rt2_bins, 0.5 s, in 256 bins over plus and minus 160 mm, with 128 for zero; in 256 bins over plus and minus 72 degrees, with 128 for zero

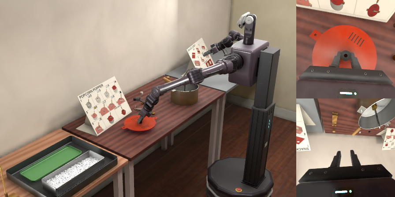R 489 -194 1117, 78 26 -57, -31 95 0, 30. L 533 602 841, 46 8 -88, 17 -98 0, 30. Base. Camera -953 2464 2146, 55 -72 -43, -80 -60 0

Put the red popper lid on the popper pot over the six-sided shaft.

0 128 128 128 128 128 128 186 117 44 167 128 129 131 254 128 128 128
